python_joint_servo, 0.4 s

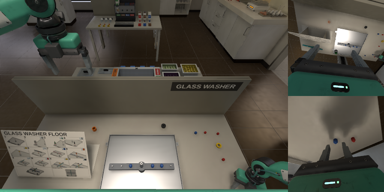R joints 23 79 -83 102 -99 46 -130, 222 -479 48, -30 17 -94, -50 -87 0, 40. L joints 105 53 -84 113 106 -103 62, 505 247 584, 0 0 -100, 0 -100 0, 110. Torso joints 918. Base. Head 0 48. Camera 133 -1 867, 67 0 -75, 0 -100 0
right.servo_j([0.393, 1.376, -1.456, 1.773, -1.732, 0.810, -2.264])
right.gripper.move(0.040)
left.servo_j([1.838, 0.926, -1.474, 1.974, 1.844, -1.790, 1.086])
left.gripper.move(0.110)
torso.move(0.918)
base.move(0.000, 0.000, 0.000)
head.move(0.001, 0.838)

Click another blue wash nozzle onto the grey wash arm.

right.servo_j([0.358, 1.313, -1.472, 1.711, -1.763, 0.764, -2.254])
